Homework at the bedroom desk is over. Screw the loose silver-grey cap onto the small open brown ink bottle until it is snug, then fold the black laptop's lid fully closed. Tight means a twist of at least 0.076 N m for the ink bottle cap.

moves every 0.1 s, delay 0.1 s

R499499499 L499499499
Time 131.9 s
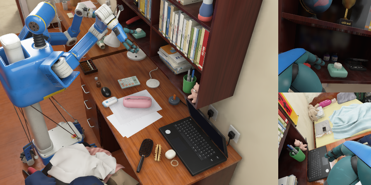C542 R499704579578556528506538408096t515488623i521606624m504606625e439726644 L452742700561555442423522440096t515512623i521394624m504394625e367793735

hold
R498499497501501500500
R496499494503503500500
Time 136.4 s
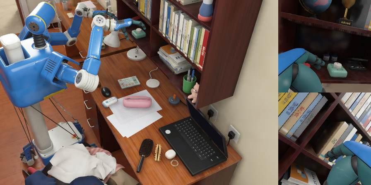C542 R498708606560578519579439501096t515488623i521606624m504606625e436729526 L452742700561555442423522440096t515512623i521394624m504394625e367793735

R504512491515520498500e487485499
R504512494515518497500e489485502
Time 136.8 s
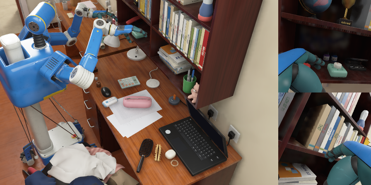C542 R501713602568572518572440465096t515488623i521606624m504606625e431724526 L452742700561555442423522440096t515512623i521394624m504394625e367793735

R500507499512512493500e493484506
R499506501511510492500e496487507
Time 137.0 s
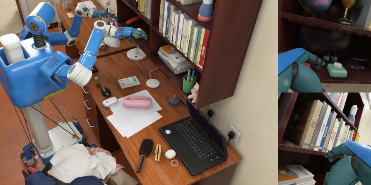C542 R502715602573566517565441453096t515488623i521606624m504606625e428720527 L452742700561555442423522440096t515512623i521394624m504394625e367793735

R499505502511508492500
R499505503510507492500
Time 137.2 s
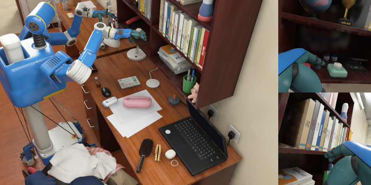C542 R502716602578560517558441444096t515488623i521606624m504606625e428717528 L452742700561555442423522440096t515512623i521394624m504394625e367793735

R498505504509506492500
R497504505509504492500
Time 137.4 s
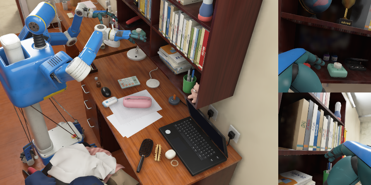C542 R503717603582554517552442437096t515488623i521606624m504606625e427715530 L452742700561555442423522440096t515512623i521394624m504394625e367793735

R496504505508503492500
R497504505507502493500
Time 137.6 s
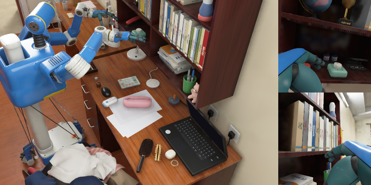C542 R502718604586548518546444432096t515488623i521606624m504606625e426712532 L452742700561555442423522440096t515512623i521394624m504394625e367793735

R497504505506501494500
R497503505506501494500
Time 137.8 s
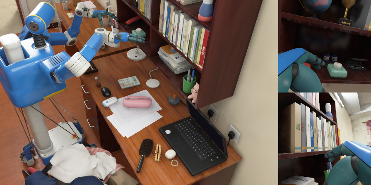C542 R502719605588543519542445428096t515488623i521606624m504606625e426710534 L452742700561555442423522440096t515512623i521394624m504394625e367793735

R497503505505501495500
R497502505504500496500
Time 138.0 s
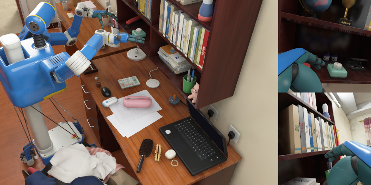C542 R502720606590539520540446426096t515488623i521606624m504606625e426709535 L452742700561555442423522440096t515512623i521394624m504394625e367793735

R497501504504499497500
R497501503503500497500
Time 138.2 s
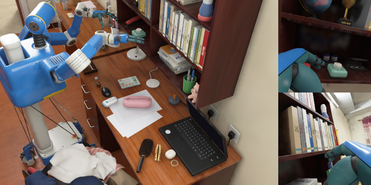C542 R502721607591536521538447424096t515488623i521606624m504606625e426708537 L452742700561555442423522440096t515512623i521394624m504394625e367793735

R497500502502500498500
R498499501501500499500
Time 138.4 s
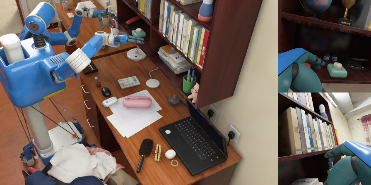C542 R502721608592533522537448423096t515488623i521606624m504606625e427707538 L452742700561555442423522440096t515512623i521394624m504394625e367793735

R498499500
hold
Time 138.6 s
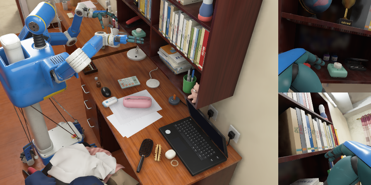C542 R502721608592532523537449423096t515488623i521606624m504606625e427707538 L452742700561555442423522440096t515512623i521394624m504394625e367793735

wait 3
R498498500
R497497500
R497496500
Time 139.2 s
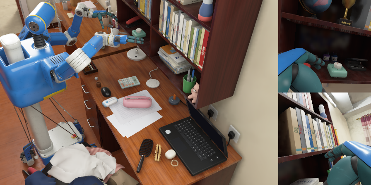C542 R501721608592532523537449423096t515488623i521606624m504606625e427707538 L452742700561555442423522440096t515512623i521394624m504394625e367793735

hold
hold
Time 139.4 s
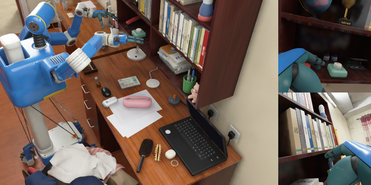C542 R501721608592532523537449423096t515488623i521606624m504606625e427707538 L452742700561555442423522440096t515512623i521394624m504394625e367793735

hold
R497504503500496502500t500511501i500489501m500488500 L496504497501499502500t500489501i500511501m500512500
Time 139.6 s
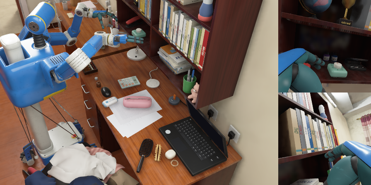C542 R501721608592532523537449423096t515488623i521606624m504606625e427707538 L452742700561555442423522440096t515512623i521394624m504394625e367793735

R495510506500492505500 L493510493501499505500
R494515507499488508500t500513501i500487500m500488500 L491515490502499507500t500486501i500513500m500512500
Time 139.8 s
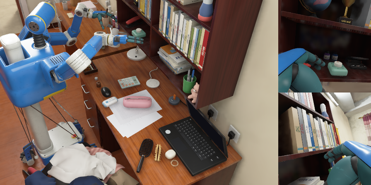C542 R501722609590534526541450424091t515494624i521599626m504600625e427708537 L452744699560557443423521440090t515506624i521401626m504400625e367793735

R493518509499486509500t500512500i500489500m500488500 L489518488503498508500t500488500i500511500m500512500
R493520510500485510500t500512500i500488500m500488500 L489520487503498509500t500488500i500512500m500512500
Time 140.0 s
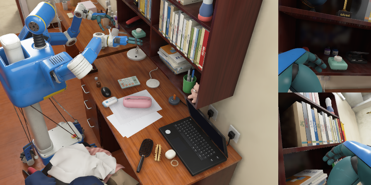C542 R499726611585540534551452429077t515501625i521592625m504593625e429713533 L450748697557561445423517439076t515499625i521408625m504407625e367793735

R492521511500485510500t500512500i500489500m500488500 L490522488503498510500t500488500i500512500m500512500
R491521512500484510500t500504500i500498500m500499500 L490523489503498510500t500489500i500512500m500512500
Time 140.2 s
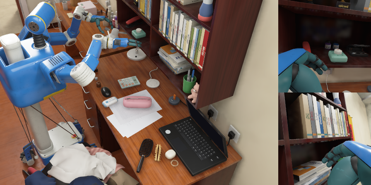C542 R498731614577546543562456435061t515509624i521584625m504585625e432721529 L447752694554565447423513438060t515491625i521416625m504415625e366794735

R492521511500484510500t500511499i500493499m500497499 L490523490503499509500t500490500i500505500m500510500
R491522510501484509500t500501500i500498500m500499500 L490523491503499509500t500497500i500505500m500505500
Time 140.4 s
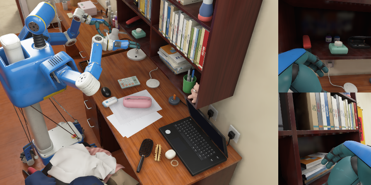C542 R496737617568552552573462443055t515512625i521582625m504583625e437734525 L445758692550570449423509437046t515484625i521423625m504423625e366794735

R490523510501485509500t500509499i500492499m500494499 L490523491503499509500t500498500i500503500m500503500
R489523510501485510500t500498500i500501500m500497500e502539496 L490523491503499509500i500502500e497499503
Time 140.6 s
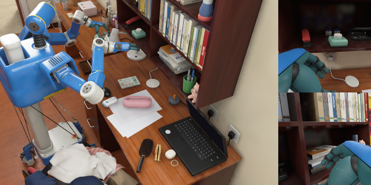C542 R494742619558556560581467452049t515516624i521578625m504581625e441748524 L443764690545575451423505437041t515482625i521425625m504426625e366795735

R489523510501485510500 L490524492504499508500t500491498i500506499m500504499e492492509
R488524510502485510500 L490524493504499508500t500496499i500503499m500502499e491489511
